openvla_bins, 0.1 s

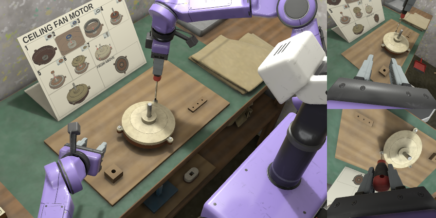R -16 -132 1281, -11 64 76, -11 76 -65, 33. L -182 97 1086, 15 -24 96, 97 21 -9, 42. Base. Camera 1924, 8 -65 -75

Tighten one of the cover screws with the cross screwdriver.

128 127 127 130 107 103 0 128 128 128 128 128 128 113 128 128 128
